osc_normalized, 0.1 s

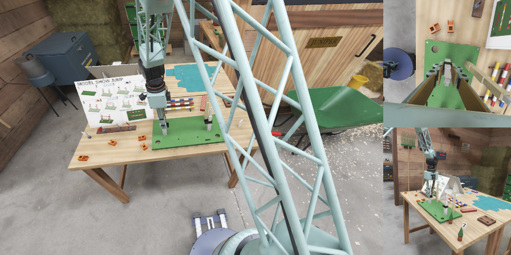R 649 399 120, 0 -1 -100, 99 16 0, 25. Base. Camera 58 213 754, 66 3 -75, 4 -100 0

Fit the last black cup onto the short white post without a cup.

[0.000, 0.000, -0.011, 0.000, 0.000, 0.000, 0.81, 0.000, 0.000, 0.000]
